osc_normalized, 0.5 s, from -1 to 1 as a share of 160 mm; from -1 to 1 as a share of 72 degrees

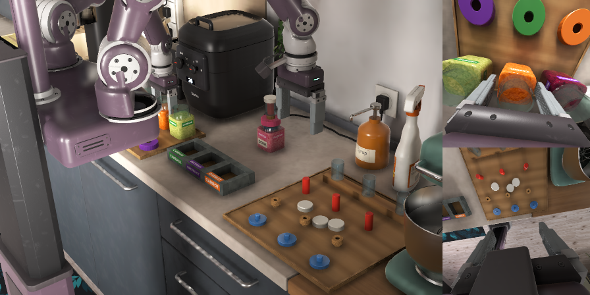R 371 -366 319, 0 0 -100, 0 -100 0, 94. L 475 389 65, -1 -1 -100, 0 100 -1, 82. Base. Camera -495 -1311 914, 51 73 -46, 81 -59 -5

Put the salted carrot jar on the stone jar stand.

[0.000, 0.000, 0.000, 0.000, 0.000, 0.000, -1.00, -0.002, 0.002, 0.041, -0.001, 0.002, 0.000, -0.17, 0.000, 0.000, 0.000]
